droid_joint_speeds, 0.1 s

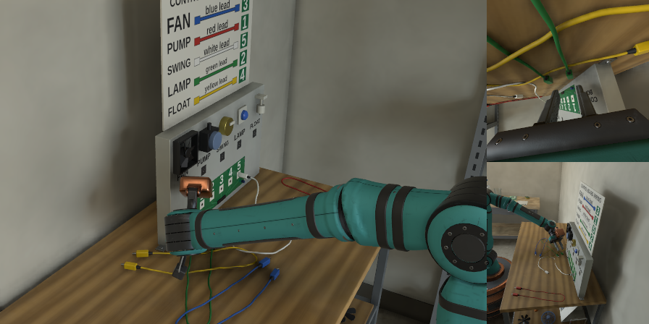R joints -9 3 114 -67 50 98, 765 -41 49, 56 -62 -56, 74 67 0, 32. Base. Camera -67 721 778, 61 -67 -43, -72 -69 4

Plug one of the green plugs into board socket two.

[0.03, 0.09, 0.05, -0.13, -0.11, 0.14, 0.71, 0.000, 0.000, 0.00]
